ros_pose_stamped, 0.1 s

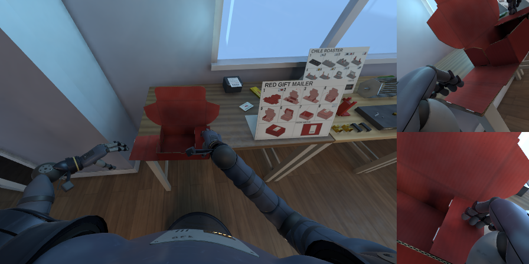R 459 14 879, 21 23 -95, 97 9 23, 86, tips 15 -4 124, 21 97 125, 3 97 125, -11 97 122, -27 97 106. L 376 400 841, 31 -40 -86, -74 47 -48, 90, tips 15 6 124, 21 -99 126, 4 -100 126, -13 -100 122, -28 -99 105. Base. Head 5 52. Camera 122 7 1404, 62 5 -79, 9 -100 0
right_pose: {position: {x: 0.4589, y: 0.0137, z: 0.8792}, orientation: {x: -0.657, y: -0.737, z: -0.157, w: 0.000}}
right_gripper: {position: 0.0859}
right_thumb: {thumb_x: 0.0149, thumb_y: -0.0036, thumb_z: 0.1244}
right_index: {index_x: 0.0212, index_y: 0.0973, index_z: 0.1252}
right_middle: {middle_x: 0.0034, middle_y: 0.0973, middle_z: 0.1249}
right_ring: {ring_x: -0.0107, ring_y: 0.0970, ring_z: 0.1217}
right_little: {little_x: -0.0273, little_y: 0.0968, little_z: 0.1062}
left_pose: {position: {x: 0.3765, y: 0.4002, z: 0.8411}, orientation: {x: -0.448, y: 0.855, z: -0.257, w: 0.046}}
left_gripper: {position: 0.0900}
left_thumb: {thumb_x: 0.0148, thumb_y: 0.0056, thumb_z: 0.1245}
left_index: {index_x: 0.0207, index_y: -0.0991, index_z: 0.1257}
left_middle: {middle_x: 0.0042, middle_y: -0.0997, middle_z: 0.1256}
left_ring: {ring_x: -0.0126, ring_y: -0.0998, ring_z: 0.1220}
left_little: {little_x: -0.0280, little_y: -0.0986, little_z: 0.1054}
base: {forward: 0.0000, left: 0.0000, turn_left: 0.000}
head: {pan: 0.088, tilt: 0.906}

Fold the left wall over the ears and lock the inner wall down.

right_pose: {position: {x: 0.4564, y: 0.0118, z: 0.8639}, orientation: {x: -0.662, y: -0.737, z: -0.137, w: 0.020}}
right_gripper: {position: 0.0710}
right_thumb: {thumb_x: 0.0151, thumb_y: -0.0043, thumb_z: 0.1244}
right_index: {index_x: 0.0211, index_y: 0.0971, index_z: 0.1249}
right_middle: {middle_x: 0.0016, middle_y: 0.0834, middle_z: 0.1270}
right_ring: {ring_x: -0.0116, ring_y: 0.0953, ring_z: 0.1220}
right_little: {little_x: -0.0274, little_y: 0.0977, little_z: 0.1060}
left_pose: {position: {x: 0.3598, y: 0.4145, z: 0.8394}, orientation: {x: -0.381, y: 0.879, z: -0.274, w: 0.079}}
left_gripper: {position: 0.0902}
left_thumb: {thumb_x: 0.0145, thumb_y: 0.0057, thumb_z: 0.1248}
left_index: {index_x: 0.0207, index_y: -0.0993, index_z: 0.1257}
left_ring: {ring_x: -0.0126, ring_y: -0.0991, ring_z: 0.1216}
left_little: {little_x: -0.0283, little_y: -0.1001, little_z: 0.1051}
